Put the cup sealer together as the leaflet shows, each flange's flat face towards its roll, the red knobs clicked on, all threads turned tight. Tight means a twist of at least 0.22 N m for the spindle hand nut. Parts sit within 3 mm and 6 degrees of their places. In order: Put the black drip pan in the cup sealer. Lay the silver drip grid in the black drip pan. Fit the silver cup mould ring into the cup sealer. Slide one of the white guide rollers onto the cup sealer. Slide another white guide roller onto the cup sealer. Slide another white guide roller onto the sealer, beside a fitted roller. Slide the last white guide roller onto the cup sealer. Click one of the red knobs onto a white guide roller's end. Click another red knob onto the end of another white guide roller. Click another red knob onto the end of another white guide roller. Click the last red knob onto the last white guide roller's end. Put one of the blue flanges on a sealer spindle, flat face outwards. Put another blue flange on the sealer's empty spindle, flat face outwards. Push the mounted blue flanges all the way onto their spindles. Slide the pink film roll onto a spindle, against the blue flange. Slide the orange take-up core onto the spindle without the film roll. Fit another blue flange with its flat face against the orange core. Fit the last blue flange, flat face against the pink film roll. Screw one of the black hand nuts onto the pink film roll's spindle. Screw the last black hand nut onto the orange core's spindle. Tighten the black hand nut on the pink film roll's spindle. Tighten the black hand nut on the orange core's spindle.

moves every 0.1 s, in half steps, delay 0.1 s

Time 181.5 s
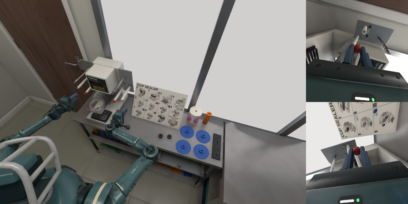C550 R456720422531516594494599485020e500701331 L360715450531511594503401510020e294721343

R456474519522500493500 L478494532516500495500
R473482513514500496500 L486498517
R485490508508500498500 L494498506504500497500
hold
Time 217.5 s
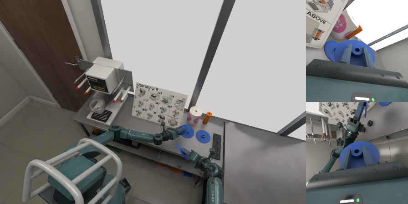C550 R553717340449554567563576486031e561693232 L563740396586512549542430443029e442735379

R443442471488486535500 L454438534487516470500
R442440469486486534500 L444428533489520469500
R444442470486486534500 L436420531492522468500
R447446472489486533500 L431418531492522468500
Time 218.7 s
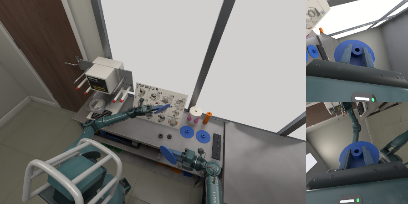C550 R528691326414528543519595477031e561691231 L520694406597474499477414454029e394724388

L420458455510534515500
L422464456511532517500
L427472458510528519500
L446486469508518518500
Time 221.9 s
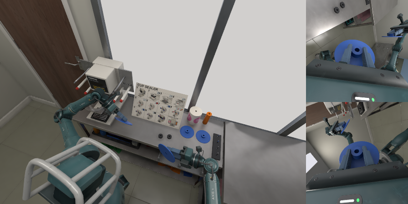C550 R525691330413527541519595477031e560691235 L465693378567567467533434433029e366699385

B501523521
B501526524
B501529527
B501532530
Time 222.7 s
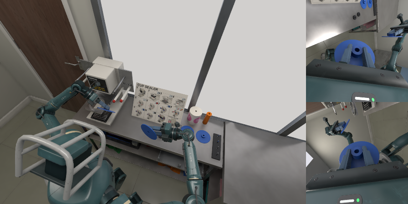C550 R500691361408527527523595480031e549691273 L433693400571567478543434439029e335699391

B501539537
B500540537
B501539537
B501538536
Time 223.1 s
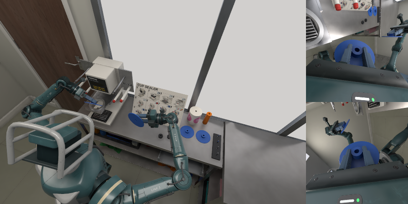C550 R480691381405527517525595483031e538691298 L409693412573567486549434444029e312699392

B501537535
B500535533
B500533531
B501531529
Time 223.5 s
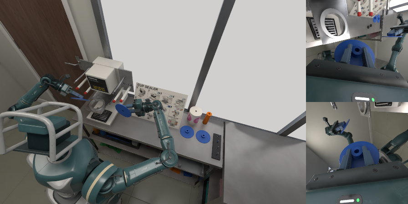C550 R458691397404527507526595486031e525691321 L385693421574566494555434449029e291699391

B501528526
B501525524
B501522521
B501518517
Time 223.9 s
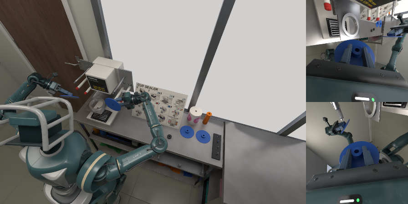C550 R441691408404527500527595488031e514691338 L366693426575566500559434454029e274699389

B500514513
B500510509
B500506506
L500500500
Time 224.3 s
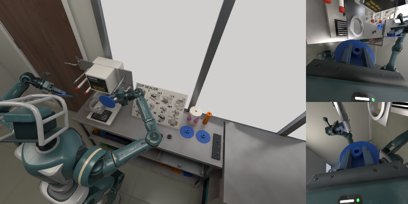C550 R432691413404527496528595489031e507691346 L355693428575566503561434456029e266699387

hold
hold
hold
hold
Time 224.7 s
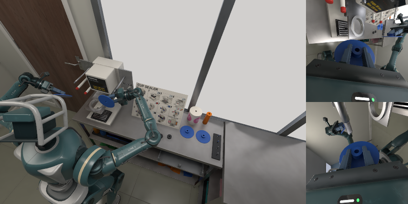C550 R431691413404527495528595489031e507691347 L355693428575567503561434456029e265699387

hold
hold
hold
R509500521 L499500502496502498500
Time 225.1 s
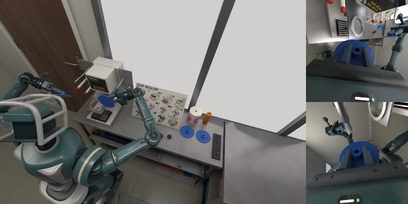C550 R431691414404527495528595489031e507691347 L355693428575567503561434456029e265699387

R521500541 L500502504493504496500
R524500552 L501504510487506491500
R522500548501498498500 L501506512480508487500
R513500530 L501508514475510484500
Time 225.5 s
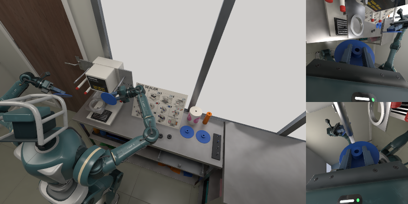C550 R434691421404527495528595489031e503690352 L355694429577564498557429458029e265698387

R505500512 L504508518473514483500
L509506521471516482500
L515504519470518484500
L519504519472522485500
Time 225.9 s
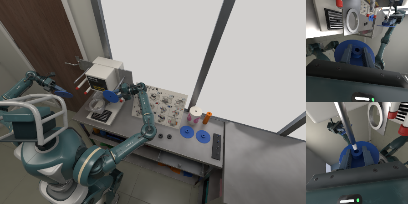C550 R436691424404528494529595490031e501690355 L356695433583552478544416469029e266693390

L523502521474522486500
L527498526474524488500
L530492532473524490500e570430572
L530478546478522495500e585446578
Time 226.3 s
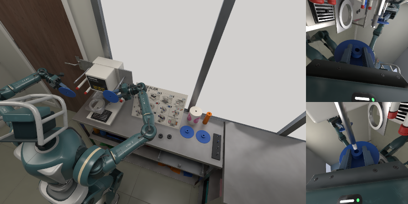C550 R436691424404528495529595490031e501690355 L360695437582536455531407481029e273675400

L525470554480520499500
L518476539488514501500
L508486518495506502500
L500494504
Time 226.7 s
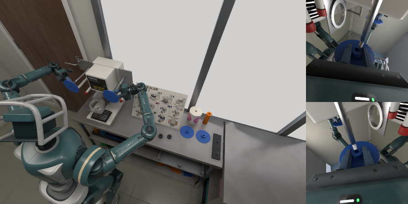C550 R436692425404528495529595490031e501690355 L366691447574527439527404490029e290666414

hold
hold
hold
L500500500
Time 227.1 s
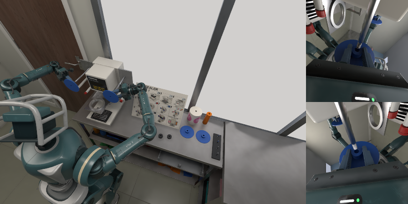C550 R436691424404528495529595490031e501690355 L366690448574527439527404491029e291666415

hold
hold
hold
hold
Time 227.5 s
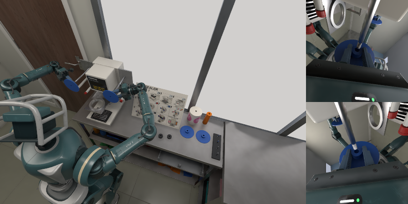C550 R436691424404528494529595490031e501690355 L366690448574527439527404491029e291666415

hold
hold
hold
hold
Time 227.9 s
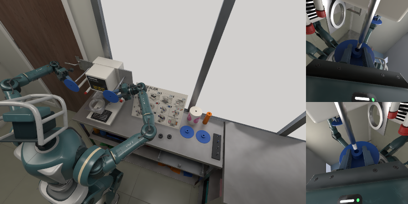C550 R436691424404528494529595490031e501690355 L366690448574527439528404491029e291666415

hold
hold
hold
hold
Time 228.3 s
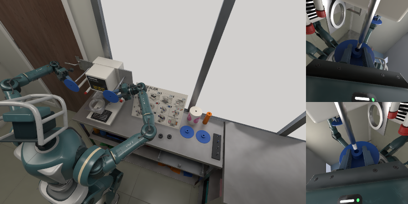C550 R436691424404528494529595490031e501690355 L366690448574527439528404491029e291666415

hold
hold
hold
hold
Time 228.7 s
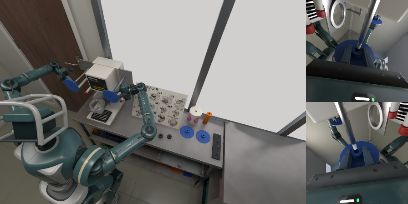C550 R436691424404528494529595490031e501690355 L366690448574527439528404491029e291666415

hold
hold
hold
hold
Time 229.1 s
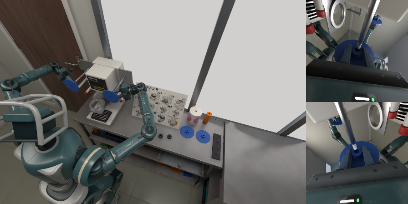C550 R436691424404528495529595490031e501690355 L366690448574527439528404491029e291666415

hold
hold
hold
hold
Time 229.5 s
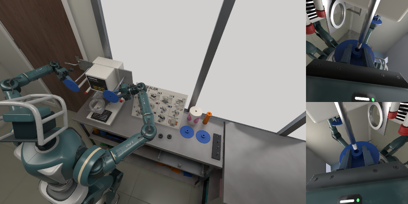C550 R436691424404528495529595490031e501690355 L366690448574527439528404491029e291666415

R501498503 L499500502
R502498505 L500498504
R502498508 L501498510
R504500514 L504500514
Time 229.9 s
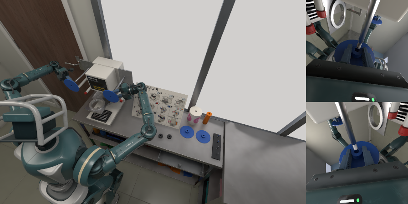C550 R436691425404528494529595490031e501690356 L366690448574527439527404491029e292666415

R506500519 L507500517
R504500518 L507500517
R504500514 L505500516
R502500508
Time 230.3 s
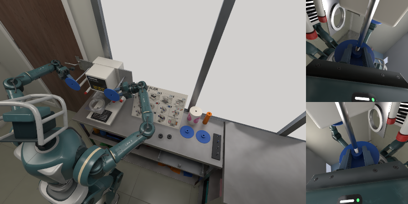C550 R437691428404528494528595490031e498689358 L367690451574527439527404491029e295665417

hold
hold
hold
hold
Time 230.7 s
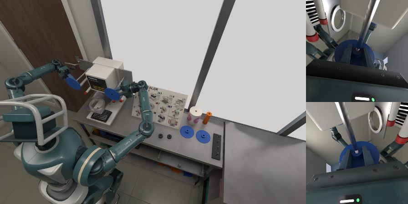C550 R438691429404528494529595490031e497689359 L367690453574527439527404491029e296665418

hold
R502500505 L502498505
R505500512 L503498511
R507500520 L507500520
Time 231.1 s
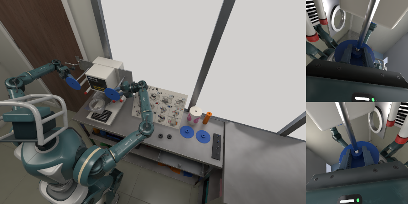C550 R438691430404528495528595490031e497689360 L368690453574527439527404491029e298665418

R508500527 L510502528
R508500527 L510500528
R507500522 L507500522
R503500511 L503500511
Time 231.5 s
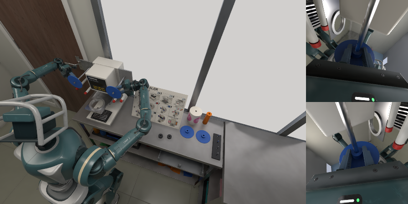C550 R440691435404528494528595490031e493688364 L369690458574527439527404491029e302666421

R500500504500502500519 L502500505500500500521
hold
R502500501500500500500
hold
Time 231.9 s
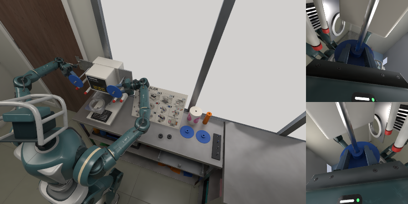C550 R440691436404528495528595490046e492688365 L370690460574527439527404491042e305666423

L497500501
R508496498500504500500 L490498501500498500500
R519494494503508499500 L481494506503494499500
R540488490505514498500 L463486514504486497500
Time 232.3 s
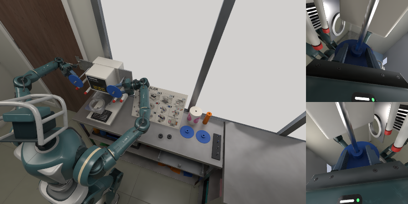C550 R441691436404528496528595489050e492688365 L369690460574527439527404491050e304666422

R556482485505520498478 L447480522505480498478
R564478478507526499500 L436480522508474498500
R563478472508528498500 L434480517508472498500
R545484467509532496500e556496408 L443482501508468498500
